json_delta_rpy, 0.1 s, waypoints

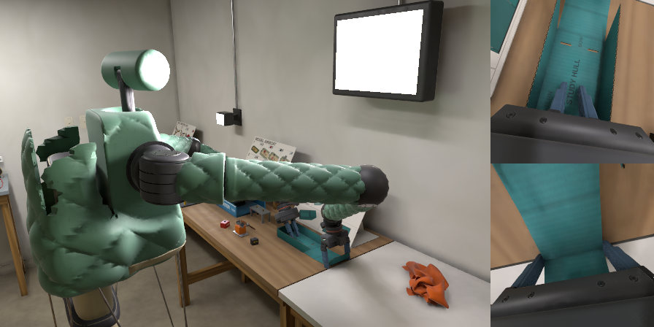R 792 -148 14, 0 -17 -98, 100 2 0, 107. L 788 129 17, 1 -58 -81, -100 -1 0, 21. Base. Camera -207 -1162 832, 48 83 -27, 86 -51 -4

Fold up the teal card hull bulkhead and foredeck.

{"right": {"position": {"x": 0.0, "y": 19.6, "z": 47.1}, "rotation": {"roll": -8.6, "pitch": -0.2, "yaw": 0.0}, "grip": 0.95}, "left": {"position": {"x": -1.5, "y": -1.5, "z": -8.5}, "rotation": {"roll": 0.4, "pitch": 0.3, "yaw": 0.1}, "grip": 0.20}}
